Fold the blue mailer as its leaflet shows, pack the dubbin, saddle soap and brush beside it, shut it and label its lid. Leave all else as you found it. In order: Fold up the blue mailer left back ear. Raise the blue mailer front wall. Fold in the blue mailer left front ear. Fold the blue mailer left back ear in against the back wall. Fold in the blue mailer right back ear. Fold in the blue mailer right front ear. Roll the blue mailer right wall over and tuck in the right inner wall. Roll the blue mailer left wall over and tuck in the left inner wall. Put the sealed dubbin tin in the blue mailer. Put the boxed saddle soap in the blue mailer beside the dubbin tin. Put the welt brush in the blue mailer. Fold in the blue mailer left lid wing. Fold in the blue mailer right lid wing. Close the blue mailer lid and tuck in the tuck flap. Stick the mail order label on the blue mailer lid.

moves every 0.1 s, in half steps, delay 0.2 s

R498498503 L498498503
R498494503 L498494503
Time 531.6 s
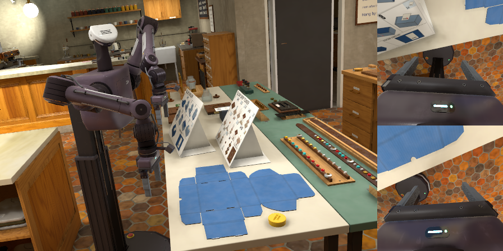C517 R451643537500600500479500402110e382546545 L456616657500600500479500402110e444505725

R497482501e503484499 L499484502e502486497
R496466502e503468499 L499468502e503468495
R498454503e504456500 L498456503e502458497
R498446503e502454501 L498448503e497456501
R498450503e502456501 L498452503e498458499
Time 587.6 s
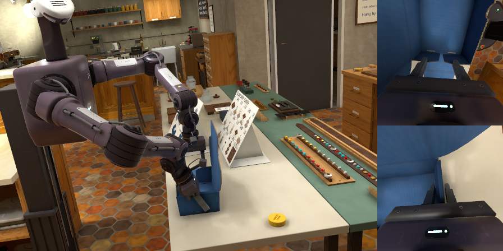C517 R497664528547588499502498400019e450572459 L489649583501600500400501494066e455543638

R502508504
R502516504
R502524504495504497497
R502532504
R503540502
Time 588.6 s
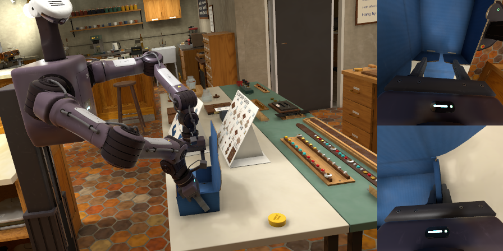C517 R497665528546589501504499400010e449572458 L489649583501600500400501494066e455544638

hold
hold
hold
hold
hold
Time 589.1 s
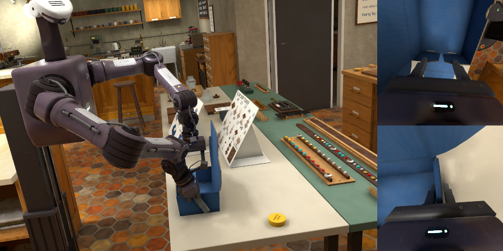C517 R497665527545590500504498400017e450572459 L489649583501600500400501494066e455544638

hold
R502516504 L493500503
R499506502497504493486 L493480508501498503460
R499504502 L496470530498476499460
L491474558498452496460
L488488570500442496500
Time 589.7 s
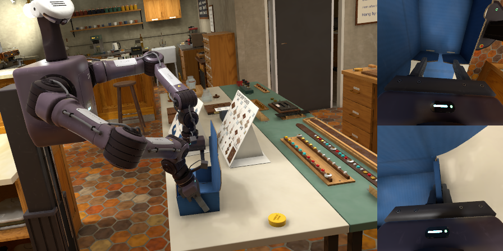C517 R497665528544590500504499400010e449572459 L488648584500600501400500494067e454543639

L491502572499442497500
L495514570499442497460e469508544
L494520567499442497460
L494520567499442497469
L493522569499442497500
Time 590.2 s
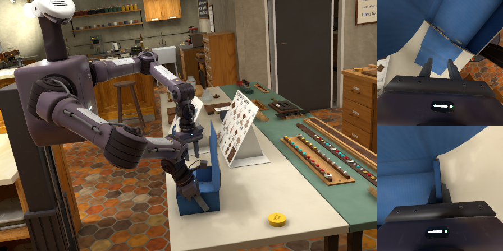C517 R497665528545589500503499400009e449572458 L487646601503600500416502446031e445543654

L494522567500442496500
L494524564499442497500
L497532559499442497500e476514520
L495544551499442497500e488518509
L496556537500442496500
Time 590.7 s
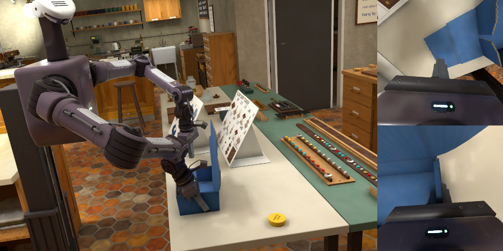C517 R497665528545589500503499400009e449572458 L486652619505600501458503409000e436548664

L497558524500446496500
L498536511499468497500
L499512502
L498500499
hold
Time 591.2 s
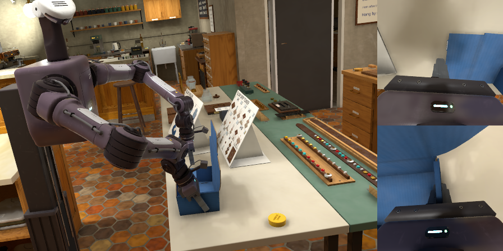C517 R497665528545590500503499400009e449572458 L486665629506600504504503400000e433554666

L498500499500500500500
L501510498
L504518498
L502516497
L499510495
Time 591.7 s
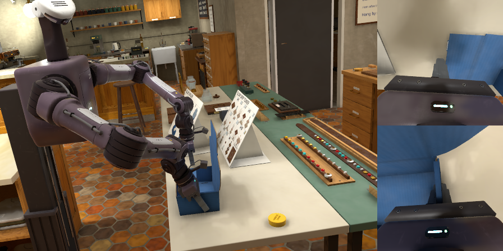C517 R497665528545589500503499400009e449572458 L486666629507600504505503400000e433555665

L499504490
L500500484
L500490484
L500476488498500499500
L500466484487502499500
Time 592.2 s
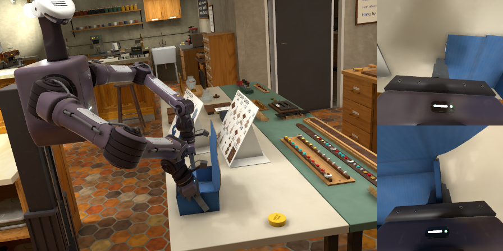C517 R497665528545589500503499400009e449572458 L486668627507600504505504400000e435556664

L500462481475502499500
L498464476466502498500
L500466469463502496500
L500468465462504498500e469492521
L502470459462504498500e475494515
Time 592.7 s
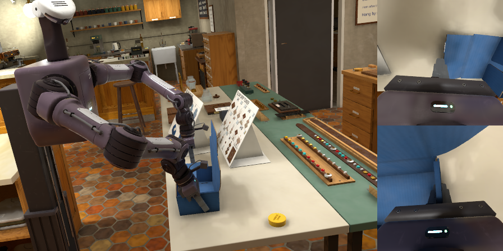C517 R497665528545590500503499400009e449572458 L486660625507599490504489401000e429553669

L501482456462504498500e483506508
L500496462462504498520e485514505
L499514471466502498500
L500524477473502498540
L500510481476502497500
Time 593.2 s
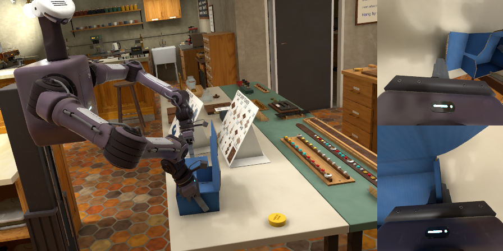C517 R497665528544590500503499400009e449572458 L487655616508590456501456410000e422554673

L500490477476502497540
L499480471479502499530
L499476467482502499500
L501472456482502499500
L499476448487502499500
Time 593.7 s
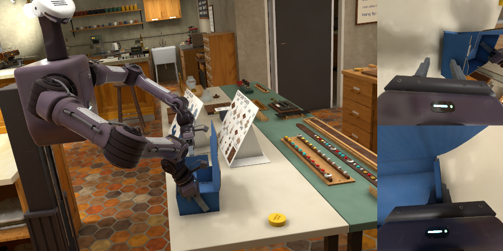C517 R497665528544590500503499400009e449572458 L487656611508577437499437422059e421558673

L501496444493500500500
L502514447
L501510449e524510484
L502494450e522500487
L502484450505500499500
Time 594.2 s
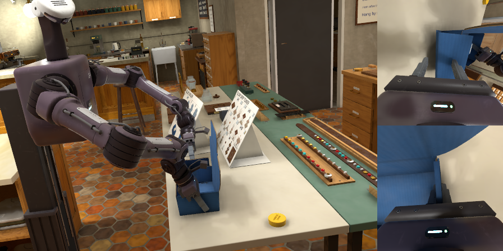C517 R497665528545590500503499400009e449572458 L487653598508571430499429429060e423561672

L501480452513500498500
L500482453518500501500
L500486458522498502500
L500490465525498501500
L501492475525498501500
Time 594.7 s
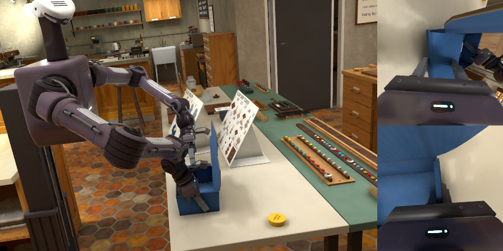C517 R497665528544590500503499400009e449572458 L488650585508576435499435424061e428560669

L501494487516500500500
hold
hold
hold
hold
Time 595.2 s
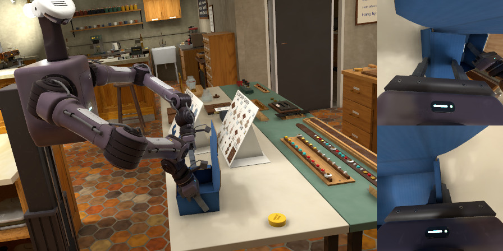C517 R497665528544590500503499400009e449572458 L488648579508586449500449414060e434558664

hold
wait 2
L502516504512498491485
L509532508524498484474
L512536507528498482500
L515534509529496480472
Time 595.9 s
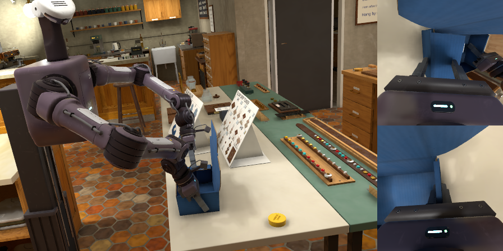C517 R497665528544590500503499400009e449572458 L489649580510587452499452413060e435558664

L515532509530494478500e526504473
L517530506527494479496
L515528507522492483500
L510522506517492487497
L508516507516494489500
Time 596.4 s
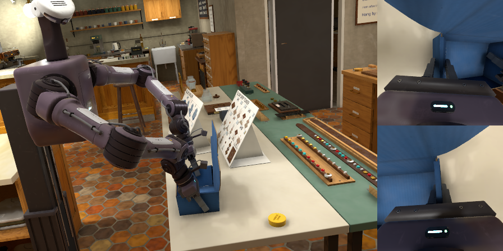C517 R497665528545589500502499400009e449573459 L493657582529593476496476403025e440559658

L509520508516494489500
L510522511518492490490
L512526512520492491497
L512530512521492489500
L511532513517494492500
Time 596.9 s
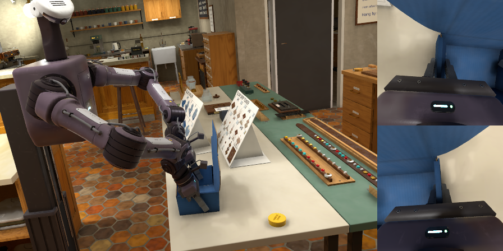C517 R497665528545589499502498400009e449573459 L494660583540591492500491400023e444562652

hold
hold
L503518514505496499500
hold
L501514514504498500509
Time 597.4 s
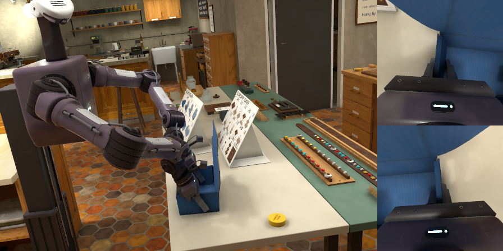C517 R497665528545589499501498400009e449573459 L496662582545589500503499400025e446564648

hold
hold
L500510512
hold
R499500502500500500500 L499500502500500500500
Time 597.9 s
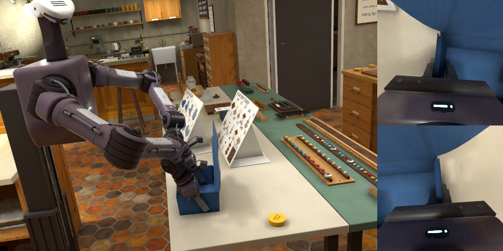C517 R497665528545589499501498400009e449573459 L496663583546589501503499400026e446565648

hold
hold
hold
hold
L503506507505500499500
L508510514510500499500
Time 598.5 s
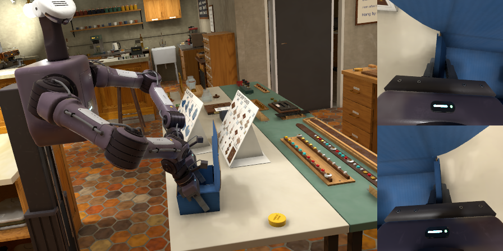C517 R497665528545589500501499400009e449573459 L496663583546589500503499400025e446564649

L508510514510500499490
hold
hold
hold
hold
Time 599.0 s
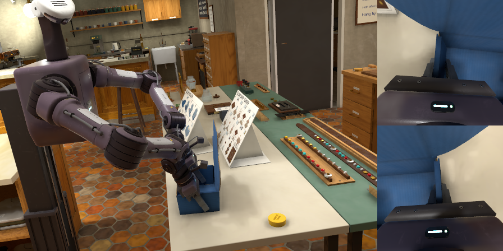C517 R497665529545589500500499400009e449573459 L497663583547588502501501400026e446565647

L500508512507496500490
L499508509507496500491
L500508504506496501494
L499506502504498500495
L499506502504498500495
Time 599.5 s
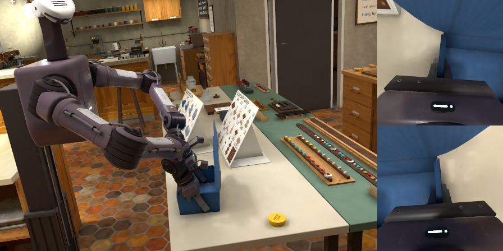C517 R497665528544590499501499400009e449573459 L497664585547588502502502400010e446564648

L501510503506496501495
L501518503
L501526503506496501506
L501536503
L500540504
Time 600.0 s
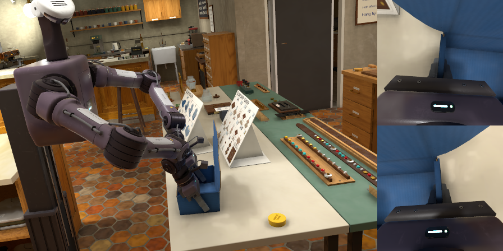C517 R497665528544590499501499400009e449573459 L497664584547588501501501400009e446564648

hold
hold
hold
R498498503498498499510 L501532503505494499510
R498498503498498499507 L501532503505494499505
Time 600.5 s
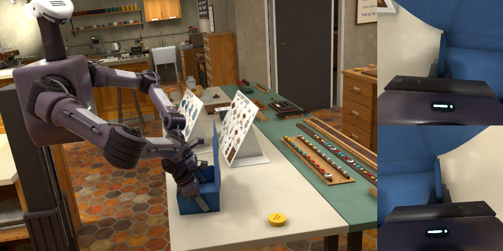C517 R497665528544590499500499400009e449573459 L497665584546589501500501400009e446565648

hold
hold
hold
hold
hold
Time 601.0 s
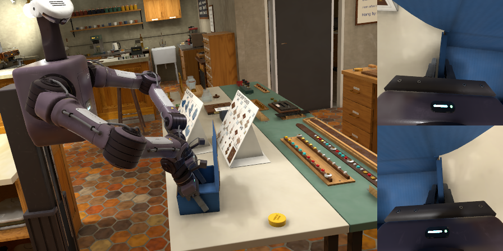C517 R496665528545590499501498400016e449573459 L497665585544590503501502400015e446566647

hold
R503498499501500498514 L504508500502498492516
R501490498500500500500 L502488501503498495500e503494499
R489464498500500504500 L493460500501498498500e503478507
R475436499500500507500 L479432499498500503500
R468422499502502508500 L468420499498500508500
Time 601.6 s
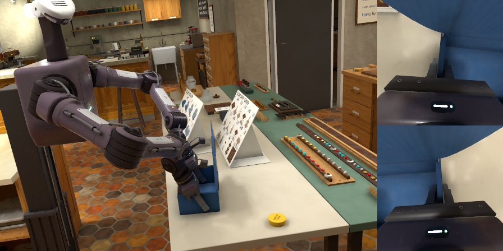C517 R497663528544590499501498400016e449573459 L497664585544590503502503400014e447565647

R468422499501504510500 L465422500498502511500
R471424501501502510500e514470504 L469424500498502511500
R476432493499502509540e517454499 L471430506498504511500
R487458457499498506540e496444467 L456450530499512509500
R498486419498494503539e464454429 L438470556501520505500
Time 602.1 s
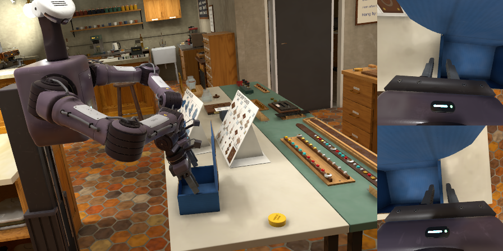C517 R489643528537593500500500400037e451567457 L490643585537593500500501400031e445557652

R500498400499492502500e437472415 L426478567501524503500
R501498398500492500500e425486419 L425478569501524503500
R513498402501494498500 L427480570501524503500
R530500408500494500500 L430482570501526503500
R557500429500492500500 L433482572501526503500
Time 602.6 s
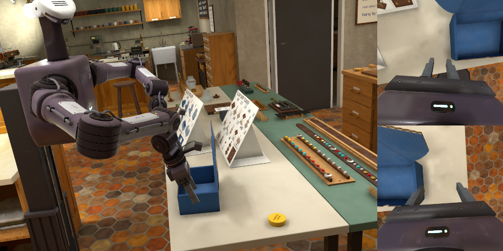C517 R489639505535594501506499400083e439557440 L473635601532595494480501402031e428550670

R580500453500492500500 L436484567501522503500
R593500477500492500500 L461490542499514502500
R599500495500492500500 L486498515
R602500501500492500500
R599502502500494500500e556498550
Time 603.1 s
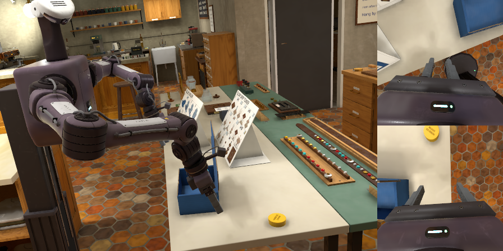C517 R508640491534594504513500401083e433555435 L459631616529595488462500407031e397546683

R596508507499494497500
R594512515499492497500
R585526526500492500500
R580534534498494499500
R569540540498494499500
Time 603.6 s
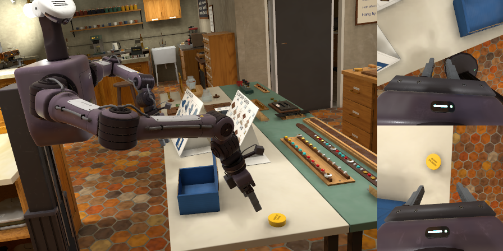C517 R536642493533594507520500402083e449557450 L459631616529595488462500407031e397546683

R562542540500494500500
R541532529501496498500
R513512513499498497500 L497498498
R498500499
hold
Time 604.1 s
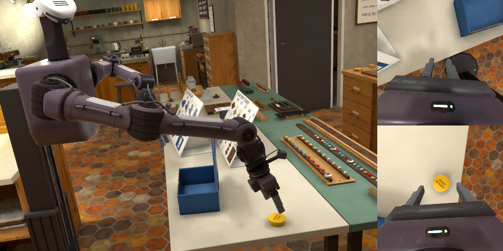C517 R553652502533594509526500403083e461562476 L459631616529595488462500407031e397546683

hold
hold
hold
R494498499 L500498500
hold
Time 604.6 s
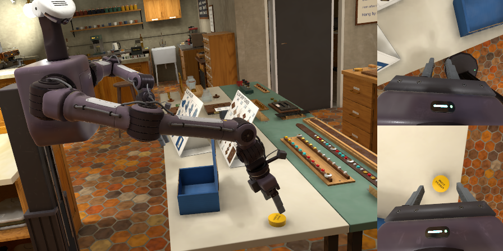C517 R553652502533594508526500403083e461562477 L459631616529595488462500407031e397546683

hold
hold
hold
R499518497500500500495
R500538496
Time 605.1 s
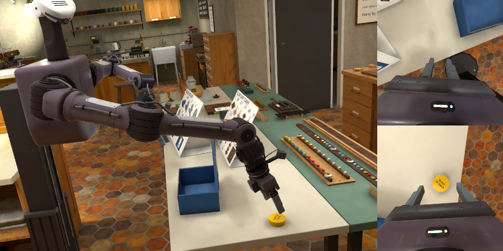C517 R552652502533594508525499403083e461562476 L459631616529595488462500407031e397546683

R502546497
R502544497
R498540496e501526575
R495534497500500500495e496526580
R496516500e497518559
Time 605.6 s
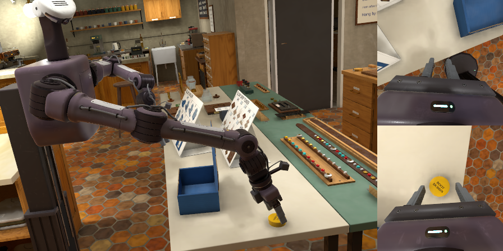C517 R554663501533594509526500403078e462567486 L459631616529595488462500407031e397546683

R496504500499500497496e495512527
R491502495e497506505
R490500497500500500500
hold
R491496499500500500495
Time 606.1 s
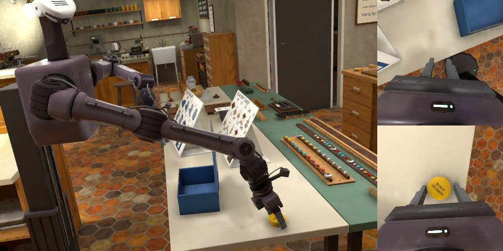C517 R554667501534594508526499403069e461571497 L459631616529595488462500407031e397546683

hold
R492496498500500500495
hold
R492496498500500500495
hold
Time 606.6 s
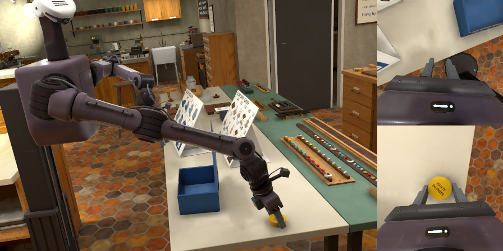C517 R554667501533594508526499403059e461571498 L459631616529595488462500407031e397546683

R490494497500500500495
R489488495500502500500e505488473
R492474498
R494458499
R489456495
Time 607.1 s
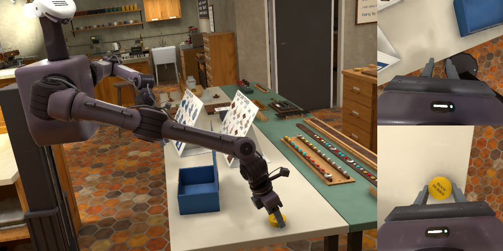C517 R554666501533594508525499403056e461570495 L459631616529595488462500407031e397546683

R473456486
R458458481
R452458478
R443452475503500499500
R427446470502502501500e462466409
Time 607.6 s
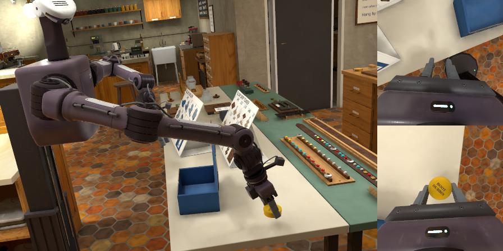C517 R549655498533594507525499403056e460562473 L459631616529595488462500407031e397546683

R414448471e454470414
R403460479e447478421
R396474486502502501500e444488431
R392488493e443490440
R391498499e447492452
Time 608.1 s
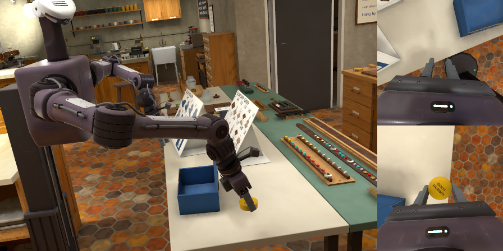C517 R527642491534594507523499403056e447554447 L459631616529595488462500407031e397546683

R390502503499502502500
R395500516
R402500534
R429500560500502500500
R464500586
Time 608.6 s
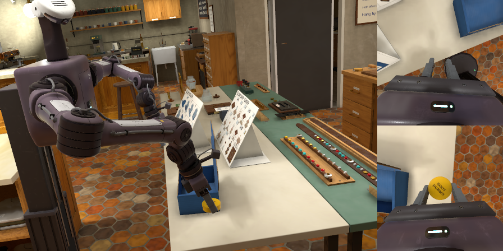C517 R499641493534594507521499402056e431552433 L459631616529595488462500407031e397546683

R490500604e575516562
R505500608502502501500e580512577
R510498607
R510496607500502500500
R507498605
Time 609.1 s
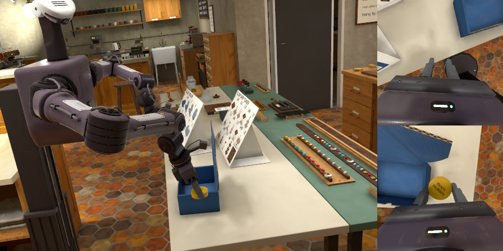C517 R493642518534594507519500402056e443556444 L459631616529595488462500407031e397546683

R507498605500502500500e554510600
R509498604e545506602
R511496605501502498500e535508603 L498500499
R505498576e520508578
R499498532
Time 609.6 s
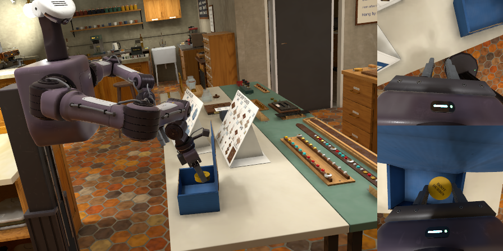C517 R497642547533594505518499402056e460559470 L459631616529595488462500407031e397546683

hold
hold
hold
hold
R499498502
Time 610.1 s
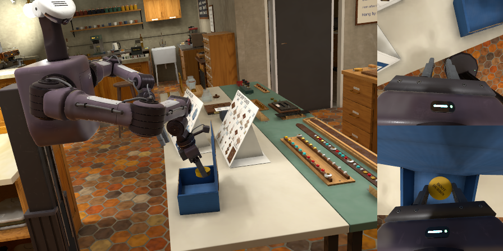C517 R497642554534594506517500401056e462560479 L459631616529595488462500407031e397546683

R500496500
hold
R500498496
hold
hold
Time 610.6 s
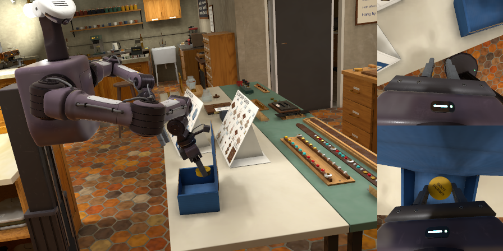C517 R498641555534594506517500402056e462560479 L459631616529595488463500407031e397546683

R497534498
R498568499
R499582497
R500578496e492532514
R499566495e494522513
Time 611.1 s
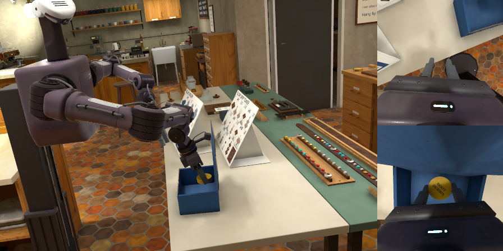C517 R498651555534594506517500402056e462564480 L459631616529595488462500407031e397546683

R497546498
R497528498
R497516498500500500510
R499506497500500500507
hold
